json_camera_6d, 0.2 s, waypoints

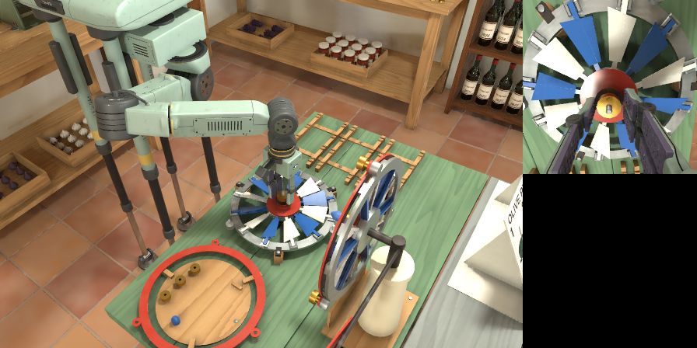R 57 50 1135, 5 72 69, -73 -45 52, 38. Base. Camera 907, -5 -72 -69
{"arm": {"position": [0.057, 0.050, 1.135], "rotation": [-0.681, 0.528, -0.507, -0.730, -0.446, 0.518], "gripper": 0.038}, "base": [0.000, 0.000, 0.000]}

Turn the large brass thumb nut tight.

{"arm": {"position": [0.057, 0.050, 1.135], "rotation": [-0.438, 0.635, -0.636, -0.898, -0.271, 0.347], "gripper": 0.038}, "base": [0.000, 0.000, 0.000]}
